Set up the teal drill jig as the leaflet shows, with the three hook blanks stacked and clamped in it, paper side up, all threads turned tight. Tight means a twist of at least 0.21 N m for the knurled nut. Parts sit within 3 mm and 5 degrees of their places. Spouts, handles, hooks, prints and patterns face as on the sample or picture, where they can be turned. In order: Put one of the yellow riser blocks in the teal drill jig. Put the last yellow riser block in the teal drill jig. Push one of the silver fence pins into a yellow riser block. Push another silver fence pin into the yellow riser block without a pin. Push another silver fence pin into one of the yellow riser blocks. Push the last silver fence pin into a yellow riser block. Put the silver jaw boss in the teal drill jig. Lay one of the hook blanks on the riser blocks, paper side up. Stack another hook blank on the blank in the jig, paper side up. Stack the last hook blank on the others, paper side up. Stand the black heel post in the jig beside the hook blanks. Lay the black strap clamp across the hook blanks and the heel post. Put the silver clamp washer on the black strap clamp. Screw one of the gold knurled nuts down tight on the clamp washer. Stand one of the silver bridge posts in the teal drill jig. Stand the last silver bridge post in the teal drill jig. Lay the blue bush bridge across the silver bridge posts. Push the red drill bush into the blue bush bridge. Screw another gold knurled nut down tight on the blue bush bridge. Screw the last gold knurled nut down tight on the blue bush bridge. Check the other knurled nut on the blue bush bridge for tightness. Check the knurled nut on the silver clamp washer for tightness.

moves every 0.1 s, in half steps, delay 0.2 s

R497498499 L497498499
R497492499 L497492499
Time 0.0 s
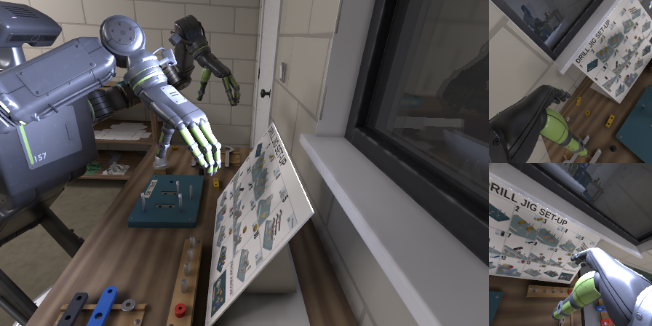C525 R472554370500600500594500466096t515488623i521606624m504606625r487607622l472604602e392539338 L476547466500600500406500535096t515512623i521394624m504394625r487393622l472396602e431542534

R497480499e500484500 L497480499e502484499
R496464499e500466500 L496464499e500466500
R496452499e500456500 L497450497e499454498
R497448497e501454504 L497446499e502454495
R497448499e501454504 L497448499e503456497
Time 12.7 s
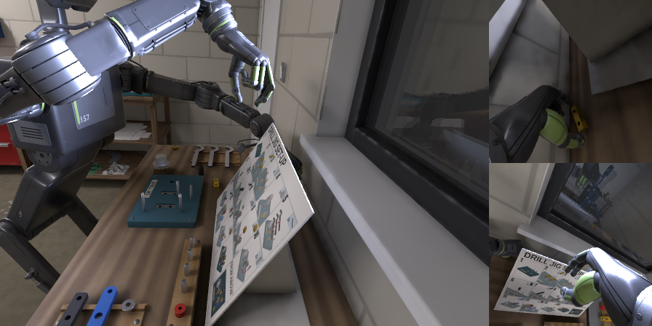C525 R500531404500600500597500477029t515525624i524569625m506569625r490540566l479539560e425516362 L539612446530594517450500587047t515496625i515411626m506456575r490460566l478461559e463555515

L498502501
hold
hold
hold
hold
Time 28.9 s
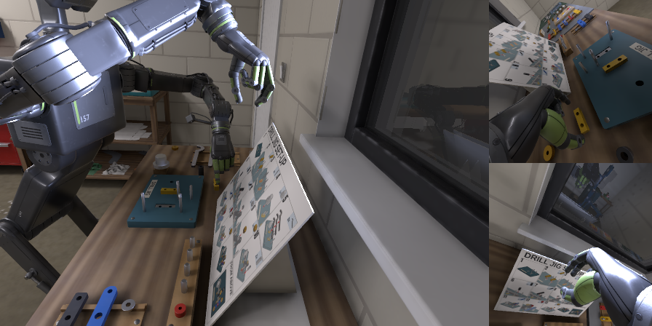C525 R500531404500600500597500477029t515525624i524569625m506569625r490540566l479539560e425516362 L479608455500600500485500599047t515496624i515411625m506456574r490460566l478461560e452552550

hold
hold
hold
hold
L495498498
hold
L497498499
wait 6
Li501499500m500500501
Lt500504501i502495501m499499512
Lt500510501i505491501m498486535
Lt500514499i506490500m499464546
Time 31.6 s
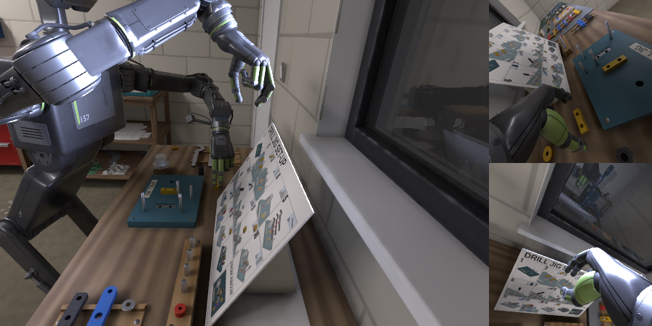C525 R500531404500600500597500477029t515525624i524569625m506569625r490540566l479539560e425516362 L479608455500600500485500599082t515502624i523405626m506404625r490460566l478461560e452552550

Lt500497500i500502500m500501500r500500501l501500500
Lt500492500i500504500m500503500r500500499l500500499
Lt500503500i500501500r500500501l500500501
L498502501
L496508501
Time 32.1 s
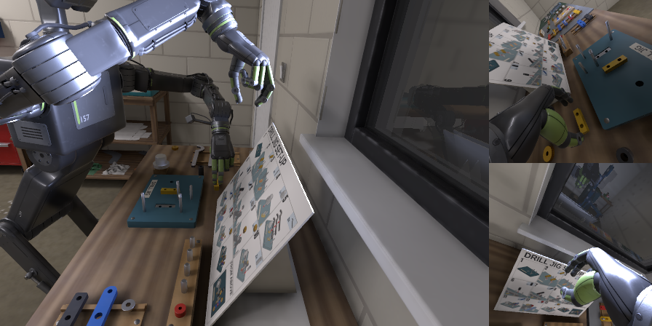C525 R500531404500600500597500477029t515525624i524569625m506569625r490540566l479539560e425516362 L479608455500600500485500599065t515490625i523411625m506410625r490460565l479461559e452552550

L494518502
L494526502
L496526501
L497516499e502502495
L497508499
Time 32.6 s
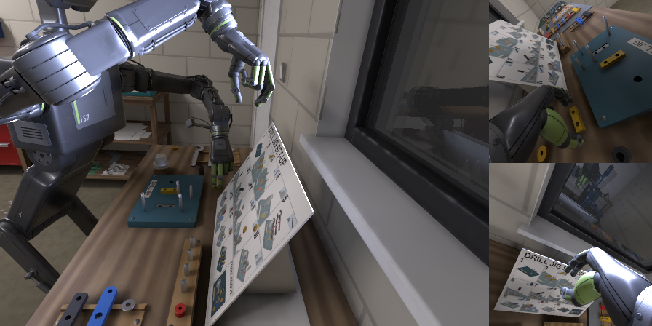C525 R500531404500600500597500477029t515525624i524569625m506569625r490540566l479539560e425516362 L479613456500600500485500599069t515495624i523412625m506411625r490460566l479461560e451554550

hold
hold
hold
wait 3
Lt500490500i500510500m500510500
Lt500491500i500504500m500505500r500500499l500500499
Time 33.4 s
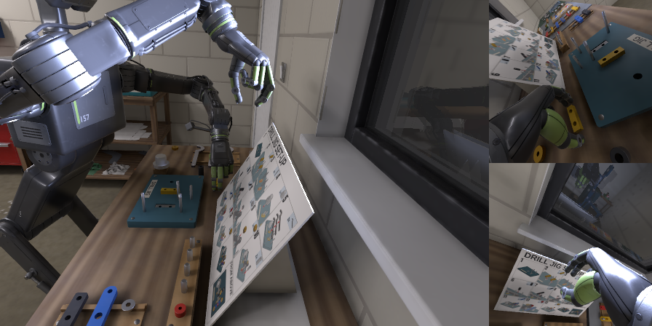C525 R500531404500600500597500477029t515525624i524569625m506569625r490540566l479539560e425516362 L479615456500600500485500599069t515495624i523412625m506411625r490460566l479461560e452554550

Lt500497500i500503500m500503500r499500500l500501500
Lt500497500i500504500m500504500r500500501l500501500
Lt501488499i500507500m500507499r500500499l500500499
Lt502474495i499513498m500513497r500500497l501500497
Lt502467492i499516497m500515496
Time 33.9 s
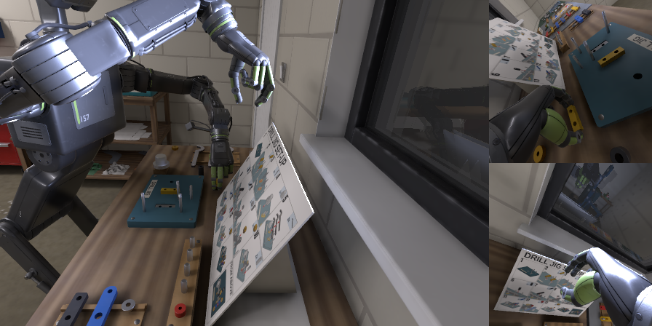C525 R500531404500600500597500477029t515525624i524569625m506569625r490540566l479539560e425516362 L479615456500600500485500599054t515487625i523419626m506419625r490460566l479462560e452554550

Lt501474494i499513498m500512497r500500497l501499497
L497494499t501477496r500500497
L497486499t501483497i499510499m500510498l501499498
L495470498t501487498i499508499m500508499r500500497l500500498
L488452496t501491499i499506500m500506499l500500498
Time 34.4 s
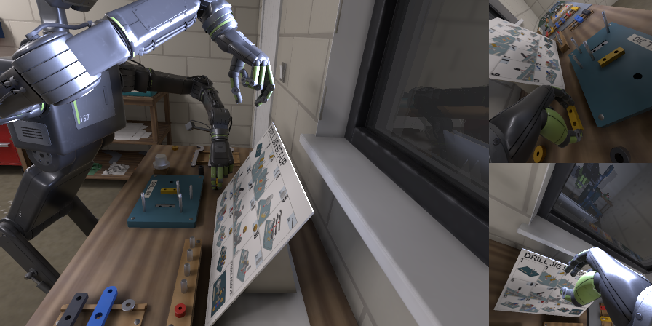C525 R500531404500600500597500477029t515525624i524569625m506569625r490540566l479539560e425516362 L479614456500600500485500599050t515485624i524420625m506420625r490460561l479460555e452554550

L473436490500504500500t500493500i499505500m500505500r500499497l500500498
L451424481500508500500t500493500i499504500m500504500l500499498
L440424472500518500500l500499499
L440434467500528500500t501490499r500498499
L449450467501536502500m500504499l500499500e521478468
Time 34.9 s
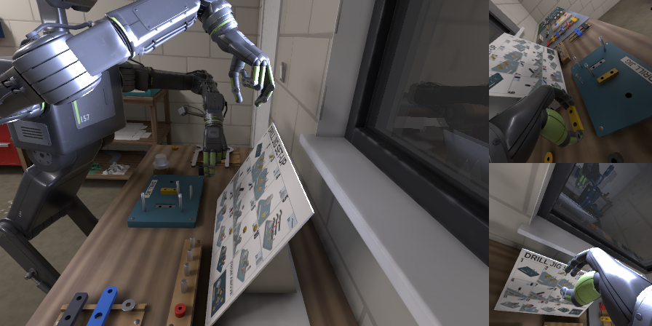C525 R500531404500600500597500477029t515525624i524569625m506569625r490540566l479539560e425516362 L471599453500600500489500599052t515487625i524420626m506420626r490459558l479460552e452549551

L457462468501538502500t500489499i500505500l500499499
L469472470500538500500t500490499m500505499r499499499
L473476471500538500500
L478480472500536500500
L480484473500536500500
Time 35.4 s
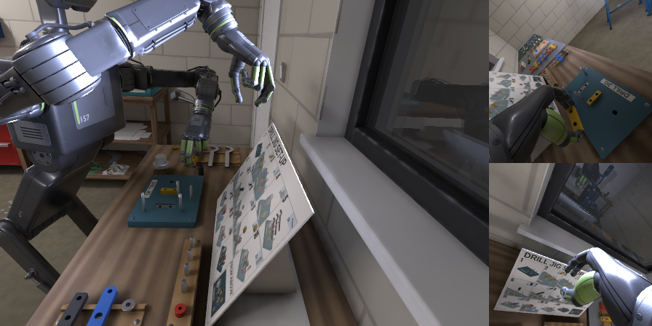C525 R500531404500600500597500477029t515525624i524569625m506569625r490540566l479539560e425516362 L460589445500600500523500597052t515487625i524420626m506420626r490457556l478458551e457544543

L485488474500536500500
L487492475500536500500t500491499
L487494475500538500500
L487494475500538500500
L489496474500536500500e512500447
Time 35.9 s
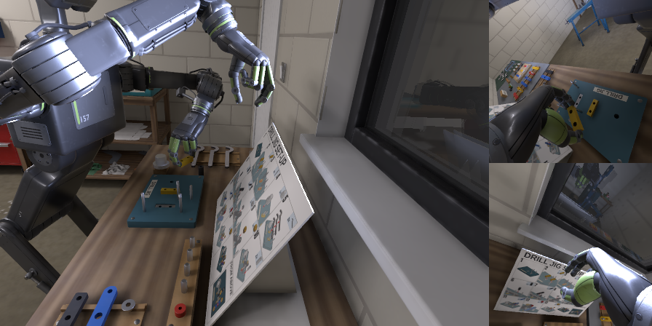C525 R500531404500600500597500477029t515525624i524569625m506569625r490540566l479539560e425516362 L456586438500600500555500584052t515487625i524420626m506420626r490457556l478458551e461545531

L490500476500536500500e510498448
L490502476500536500500
L489502474500536500500
L489504474499538498500
L488508477499538498500
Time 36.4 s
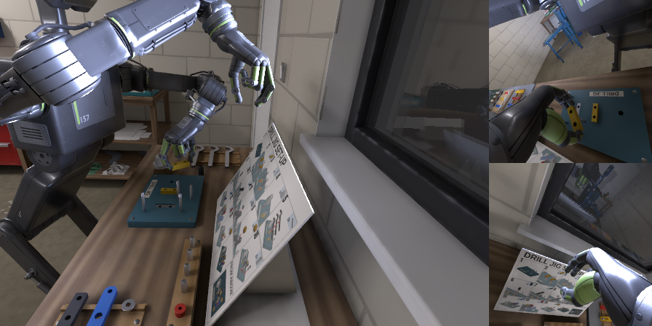C525 R500531404500600500597500477029t515525624i524569625m506569625r490540566l479539560e425516362 L453586431500600500580500560052t515487625i524420626m506420626r490457556l478458551e464546517

L487512475500536500500
L487516473500536500500
L485522474500538500500
L482530472499538498500
L480544471499532498500t501492499i499504499m501504499r500500501l501500501e488514441
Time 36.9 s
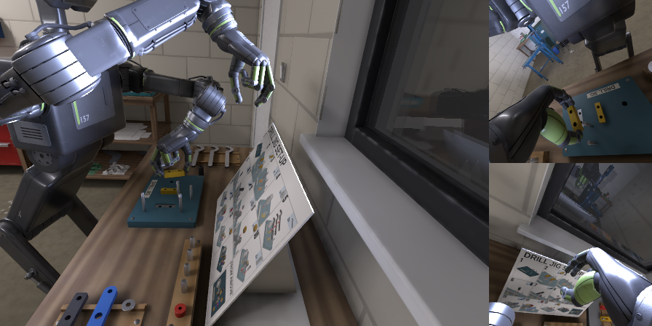C525 R500531404500600500597500477029t515525624i524569625m506569625r490540566l479539560e425516362 L450589423500600500596500528052t515487625i524420626m506420626r490457556l478458551e464548501

L478560472500526500500e485522450
L480562479500516500500
L486554490t501489499i499505500
L495534498t501488499m500505499r500500499l500500499
L499520503
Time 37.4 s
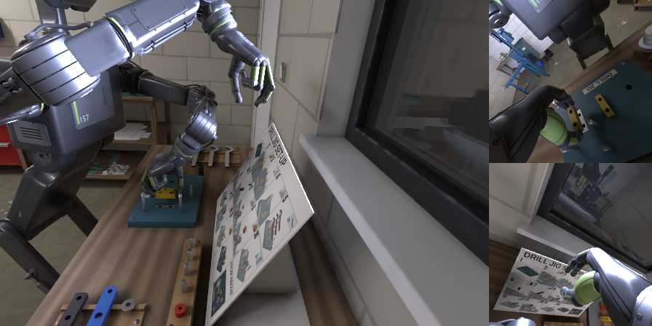C525 R500531403500600500597500477029t515525624i524569625m506569625r490540566l479539560e425516362 L446604416500600500600500505052t515487624i524420625m507420625r490457557l479458552e461554487

L499508503t501489499
hold
hold
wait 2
L499498504500502500500
Lt500490499i500505499
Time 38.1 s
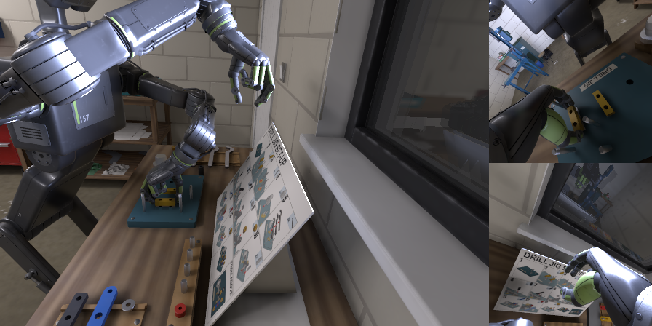C525 R500531404500600500597500477029t515525624i524569625m506569625r490540566l479539560e425516362 L445608416500600500600500505052t516487624i523420626m507420625r490457556l478458551e460557487

hold
Lm499505499
hold
hold
hold
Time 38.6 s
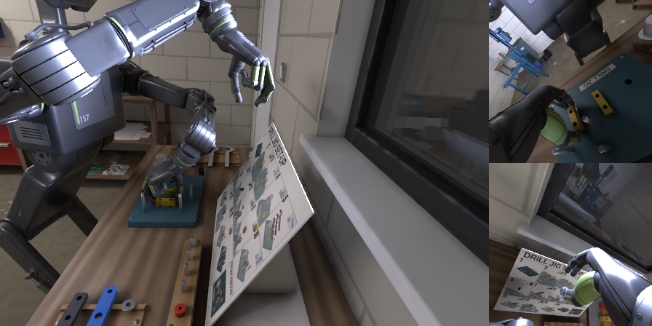C525 R500531404500600500597500477029t515525624i524569625m506569625r490540566l479539560e425516362 L446608416500600500600500504052t516487624i524420625m506420625r490457556l478458551e460557487

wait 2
L497498503498500501500
L495500504496502501500
L495502504496502501500
L497504503496502499500
L498504501
L498504501
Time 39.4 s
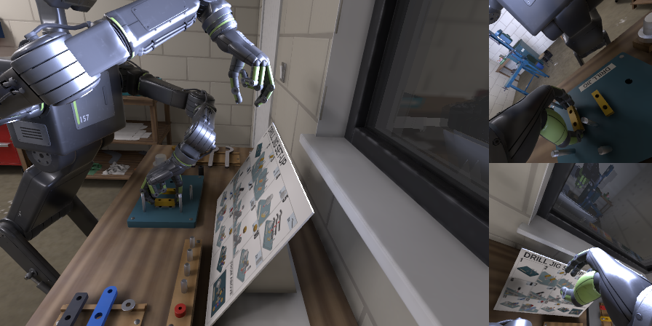C525 R500531404500600500597500477029t515525624i524569625m506569625r490540566l479539560e425516362 L445609416500600498600501503052t516487624i524420625m506420625r490457556l478458551e460558488

L499504503
L499502503
L499500503
hold
hold
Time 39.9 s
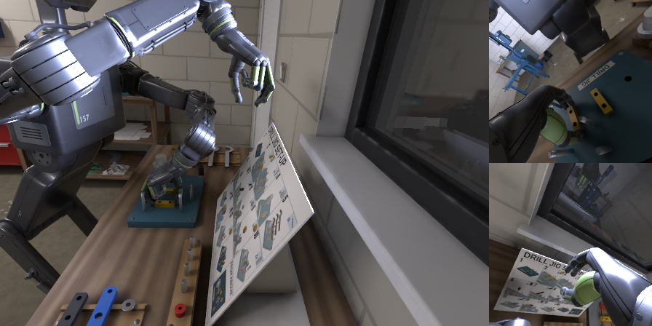C525 R500531404500600500597500477029t515525624i524569625m506569625r490540566l479539560e425516362 L445610416500600497600500503052t516487624i524420625m506420625r490457556l478458551e460559488

Lt500495500i500503500m500503500
Lt501500500i500500501m500501500
Lt500502500i500498500m500498500
Lt500504500i500496500m500496500
Lt500505500i500494500m500494500r500501502l500501501
Li500496500r500502504l500501503
Lt499502500r500501503l500501503
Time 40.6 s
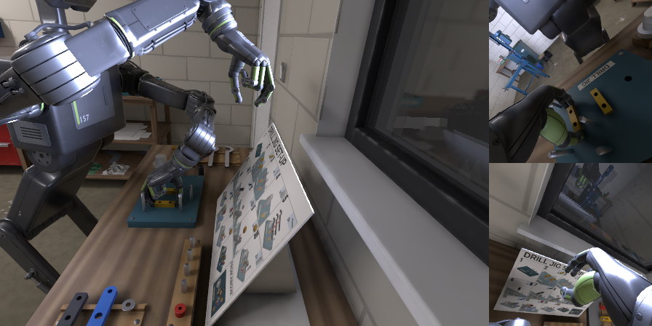C525 R500531404500600500597500477029t515525624i524569625m506569625r490540566l479539560e425516362 L445610416500600497600500503060t516491625i524416626m506416626r490458557l478459551e460559488

Lr500503504l501502504
Lr500501505l501501505
hold
L499492503r500499503l500500502
L499484503l500500501
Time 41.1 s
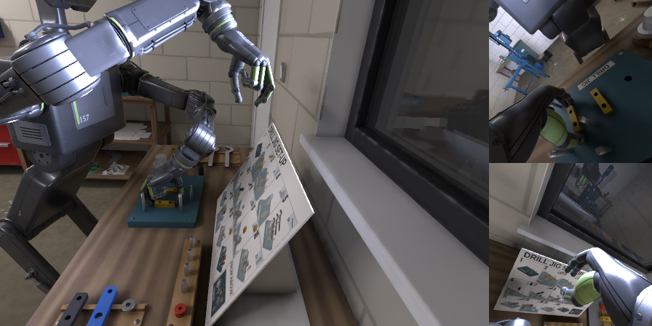C525 R500531404500600500597500477029t515525624i524569625m506569625r490540566l479539560e425516362 L445610416500600497600500503065t515493624i524414626m506413626r490460564l479461558e460559488

L500468506r500500501
L506446513500498500500r500500501l501500501e510470509
L514438523500490500500e513466527
L521446531500476500500e514474548
L522460533501466502500
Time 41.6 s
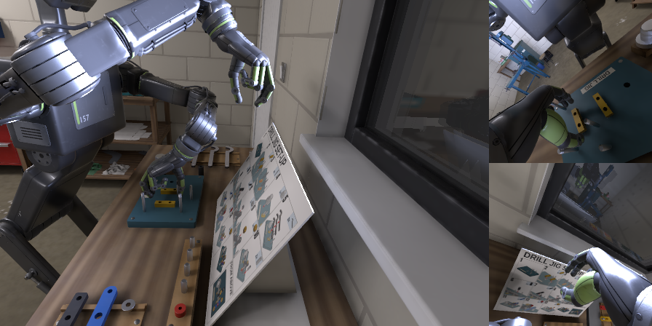C525 R500531404500600500597500477029t515525624i524569625m506569625r490540566l479539560e425516362 L446602418500600497600500504065t515493624i524414626m506413626r490460566l479461559e461556489

L519472530501462502500
L515480526500462500500
L512482523500462500500
L512484521500462500500
L511486520502462499500e500486551
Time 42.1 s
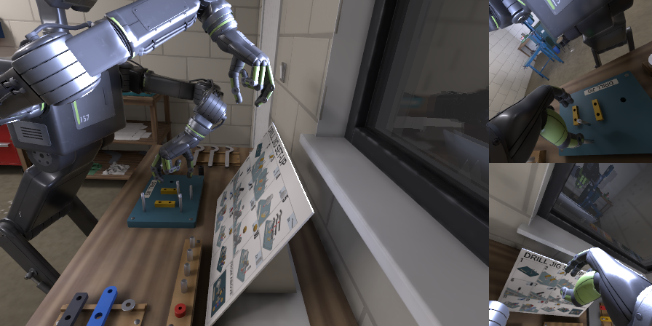C525 R500531404500600500597500477029t515525624i524569625m506569625r490540566l479539560e425516362 L452594425501600497593500536065t515493624i524414626m506413626r490460566l479461560e464551503

L509488520500464500500
L508488518500464500500
L508490518500462500500
L508488518500462500500
L508490516500462500500
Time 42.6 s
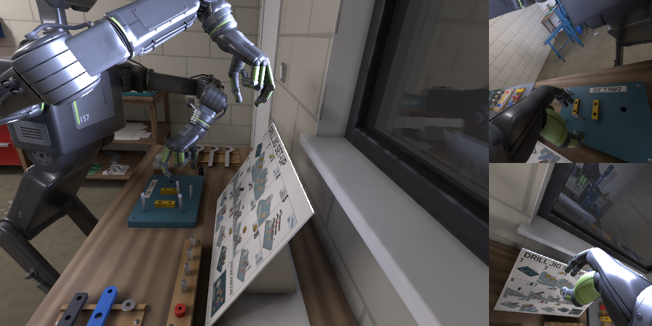C525 R500531404500600500597500477029t515525624i524569625m506569625r490540566l479539560e425516362 L455590430501600498575500566065t515493624i524414626m506413626r490460566l479461560e464549517

L508490516500464500500
L508492516500464500500
L508492516500462500500e491484537
L508492516500462500500
L508492516500462500500
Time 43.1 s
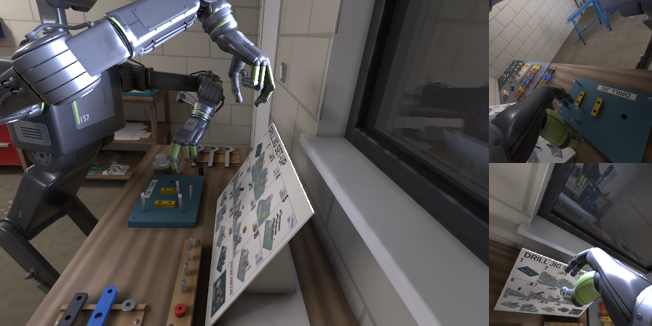C525 R500531404500600500597500477029t515525624i524569625m506569625r490540566l479539560e425516362 L458588435502600499548500588065t515493624i524414626m506413626r490460566l479461560e462547528

L506492517500464500500
L508492518500464500500
L508494518500462500500
L508494518500462500500
L510494518500462500500
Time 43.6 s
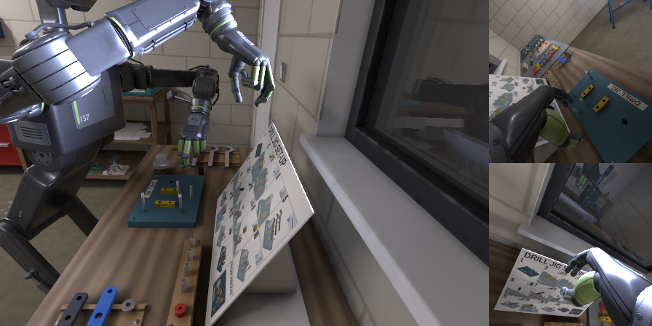C525 R500531404500600500597500477029t515525624i524569625m506569625r490540566l479539560e425516362 L461587440502600500511500599065t515493624i524414626m506413626r490460566l479461560e459542539

L510494518501462502500e492486520
L511496520501464502500e491486522
L512494521500464500500
L512496523500462500500
L515496525500462500500
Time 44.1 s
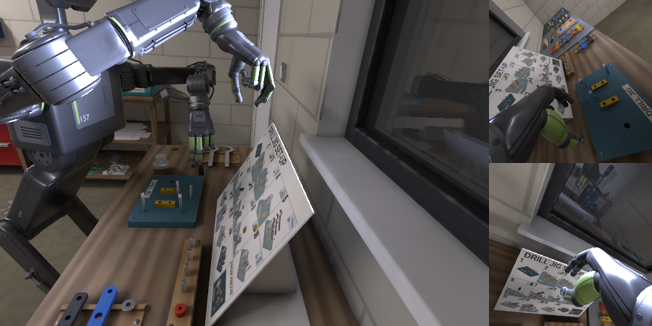C525 R500531404500600500597500477029t515525624i524569625m506569625r490540566l479539560e425516362 L464586445501600500476500597065t515493624i524414626m506413626r490460566l479461560e456539545

L517496526500462500500
L518496528502462499500
L520496529502464499500
L524496532500464500500
L527496535500462500500
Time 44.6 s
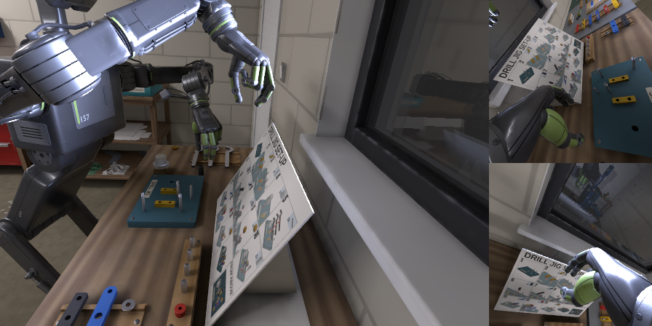C525 R500531404500600500597500477029t515525624i524569625m506569625r490540566l479539560e425516362 L469585452501600501447500585065t515493624i524414626m506413626r490460566l479461560e454539549

L528498539500462500500e489494517
L532498544500464500500
L538498548500464500500
L546500554500462500500
L553500562502462499500
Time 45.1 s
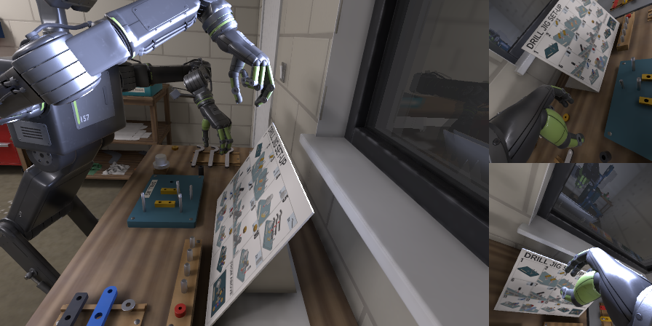C525 R500531404500600500597500477029t515525624i524569625m506569625r490540566l479539560e425516362 L478585463501600500421500561065t515493624i524414626m506413626r490460566l479461560e450538554

L560500570502464499500
L566500577500468500500
L553500562500476500500e482498521
L523500530e492492507
Le500498500
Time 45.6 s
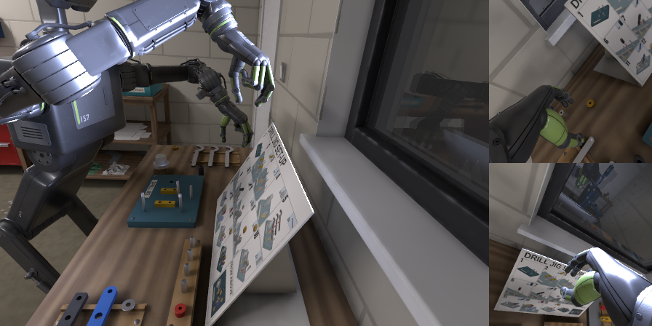C525 R500531404500600500597500477029t515525624i524569625m506569625r490540566l479539560e425516362 L494586481500600500405500532065t515493624i524414626m506413626r490460566l479461560e445539561

hold
hold
L528500533500492500500
L559502567500486500500
L573504583500488500500
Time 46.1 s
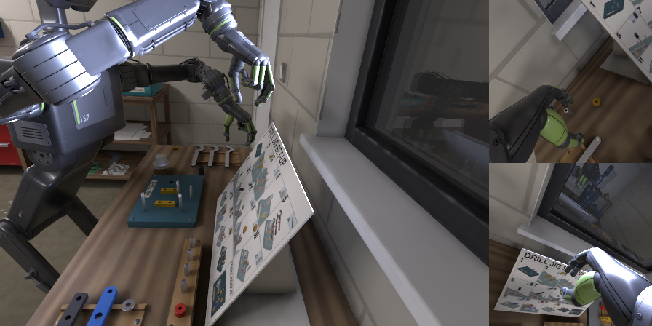C525 R500531404500600500597500477029t515525624i524569625m506569625r490540566l479539560e425516362 L498586485500600500404500528065t515493624i524414626m506413626r490460566l479461560e443539563

L570504582
L564506576
L553506562501498497500e496500506
L536504543e499498503
L521500525e502500499
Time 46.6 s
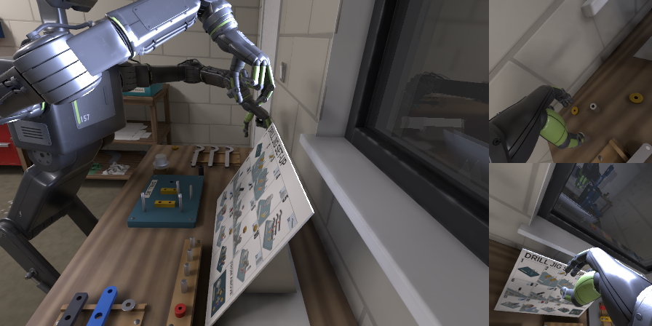C525 R500531404500600500597500477029t515525624i524569625m506569625r490540566l479539560e425516362 L516588506500600500403500523065t515493624i524414626m506413626r490460566l479461560e439540567

L508498512500500500500e502502499
Le502500499
hold
hold
hold
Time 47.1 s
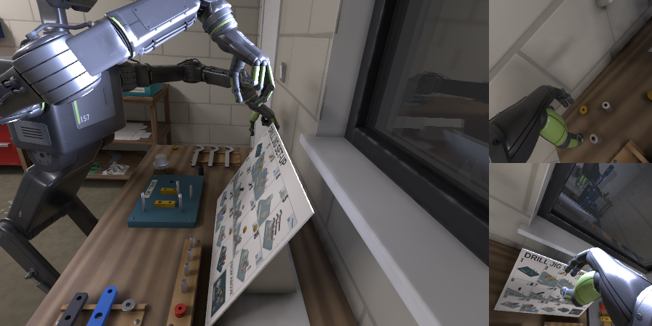C525 R500531404500600500597500477029t515525624i524569625m506569625r490540566l479539560e425516362 L519588510500600500403500522065t515493624i524414626m506413626r490460566l479461560e439540567

hold
L496498495
L496498493
L496498495
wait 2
B498498502
B492491510
